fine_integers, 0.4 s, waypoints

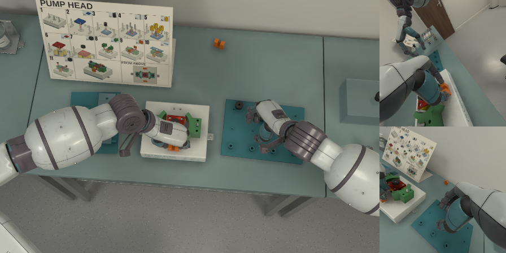R 689 -152 156, -5 22 -98, 97 25 0, 36, tips 21 30 154, 33 86 155, 9 86 155. L 630 94 103, 3 -1 -100, -3 100 -1, 15, tips 21 -35 153, 23 -84 154, 9 -55 79. Base. Camera 250 21 1437, 32 2 -95, 8 -100 1
68883,-15184,15591,-18124,-23406,-2084,3622,2103,2956,15360,3319,8594,15479,900,8644,15492,62972,9380,10340,-402,31140,-225,1454,2146,-3458,15309,2263,-8392,15437,887,-5513,7924,0,0,0

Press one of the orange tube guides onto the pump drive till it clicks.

68852,-15275,15533,-18195,-23350,-2033,3621,2118,2925,15364,3318,8618,15483,876,8600,15508,62972,9380,9140,-385,31240,-258,0,2585,-6770,14183,2805,-5148,14270,888,-5515,7914,13,-14,-7
